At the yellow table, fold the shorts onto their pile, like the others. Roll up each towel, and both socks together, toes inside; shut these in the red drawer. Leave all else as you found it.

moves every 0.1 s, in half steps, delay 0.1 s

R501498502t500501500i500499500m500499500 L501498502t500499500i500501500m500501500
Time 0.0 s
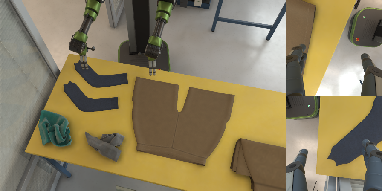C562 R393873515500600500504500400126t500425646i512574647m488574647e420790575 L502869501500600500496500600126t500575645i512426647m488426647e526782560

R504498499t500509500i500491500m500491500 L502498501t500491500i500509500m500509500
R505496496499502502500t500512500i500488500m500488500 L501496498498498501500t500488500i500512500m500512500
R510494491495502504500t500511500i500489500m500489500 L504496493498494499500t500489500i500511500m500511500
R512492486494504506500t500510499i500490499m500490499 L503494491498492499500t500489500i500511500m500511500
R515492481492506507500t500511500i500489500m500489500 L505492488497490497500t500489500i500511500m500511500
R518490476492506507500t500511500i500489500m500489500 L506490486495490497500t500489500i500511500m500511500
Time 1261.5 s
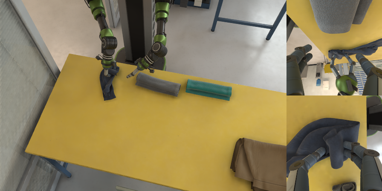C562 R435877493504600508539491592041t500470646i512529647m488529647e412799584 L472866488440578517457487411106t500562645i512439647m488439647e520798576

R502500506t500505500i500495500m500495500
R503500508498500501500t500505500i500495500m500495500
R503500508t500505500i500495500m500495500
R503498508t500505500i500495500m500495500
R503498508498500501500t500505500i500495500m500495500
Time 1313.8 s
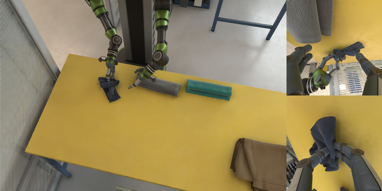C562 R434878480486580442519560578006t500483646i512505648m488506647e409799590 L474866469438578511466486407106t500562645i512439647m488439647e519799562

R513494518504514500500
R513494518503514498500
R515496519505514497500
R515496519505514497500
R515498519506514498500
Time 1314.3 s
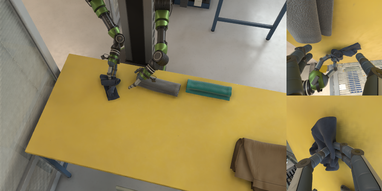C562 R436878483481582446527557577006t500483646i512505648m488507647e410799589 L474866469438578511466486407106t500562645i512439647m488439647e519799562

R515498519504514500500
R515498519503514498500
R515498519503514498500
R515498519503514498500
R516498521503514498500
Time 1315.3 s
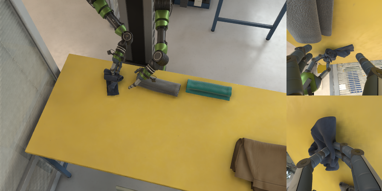C562 R442877491474585455543552574005t500483646i512505648m488507647e412799585 L474866469438578511466486407106t500562645i512439647m488439647e519799562

hold
hold
hold
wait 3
R498496501502500499500
R498492501503498498500
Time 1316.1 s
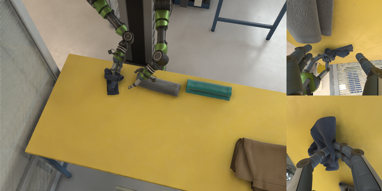C562 R443877491474586456545551573005t500483646i512505648m488507647e413799585 L474866469438578511466486407106t500562645i512439647m488439647e519799562

R499488498507498496500
R498486497508496495500
R497482495510496494500
R494480494513494494500
R495476492516492492500
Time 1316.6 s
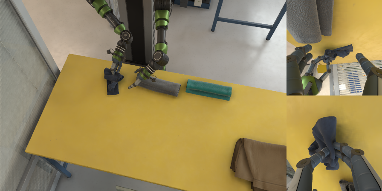C562 R442875490477589460544546577005t500483646i512505648m488507647e411799586 L474866469438578511466486407106t500562645i512439647m488439647e519799562

R495474492517490489500
R495472489519490488500
R495474489520490490500
R496476486521490489500
R496480486521490489500
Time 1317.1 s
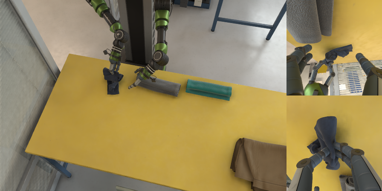C562 R441870488486595472542531585005t500483646i512505648m488507647e410799588 L474866469438578511466486407106t500562645i512439647m488439647e519799562

R495482484521490489500
R495484484521490492500
R496486483521490492500
R496486483521488492500
R497486483522488491500
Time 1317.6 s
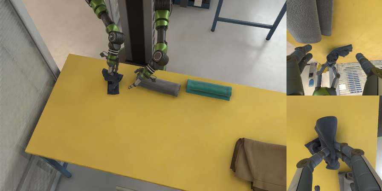C562 R441867485495599488536513592005t500484646i512505648m488507648e412799584 L474866469438578511466486407106t500562645i512439647m488439647e519799562

R498488482522488491500
R498490482523488492500
R498490482522488493500
R497490481522488493500
R497492481522488493500
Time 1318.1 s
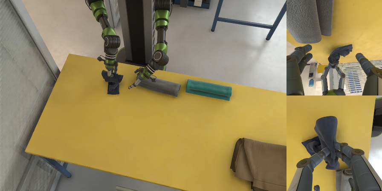C562 R441865481500600503529497596005t500484646i512505648m488507648e415799578 L474866469438578511466486407106t500562645i512439647m488439647e519799562

R499492479522488493500
R499494479522488493500
R499496479522488493500
R499498479523488495500t500511496
R499500479523488495500
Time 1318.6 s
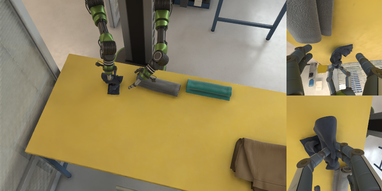C562 R440864477504598519520480596005t500484646i512505648m488507648e417797567 L474866469438578511466486407106t500562645i512439647m488439647e519799562

R499500479523486495500
R499500479521486496500
R502500480521488496500
R500502481519488497500
R501502483518490498500
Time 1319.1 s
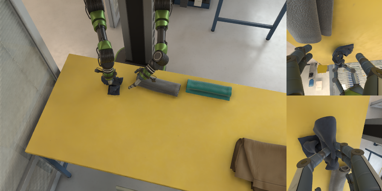C562 R441865473504593535510465593004t500484646i512505648m488507648e419793554 L474866469438578511466486407106t500562645i512439647m488439647e519799562

R500502486513490499500
R500500488512492500500
R499500491509494499500
R498500494506496498500
hold
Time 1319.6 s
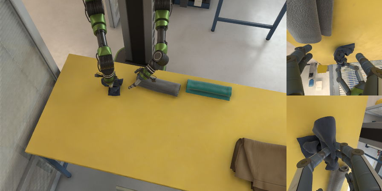C562 R441865470502590544504455589004t500484646i512505648m488507648e421788544 L474866469438578511466486407106t500562645i512439647m488439647e519799562

R500500500
hold
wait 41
R499498498
R500498496500498500500
R499500491
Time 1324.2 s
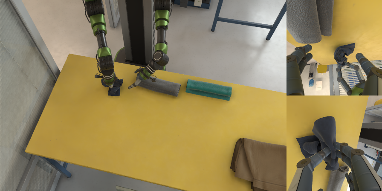C562 R441865470502589545504455589004t500484646i512505648m488507648e421787542 L474866469438578511466486407106t500562645i512439647m488439647e519799562

R500500488
R500502486500498500500
R501502483
R501504483
R500504481500498500500
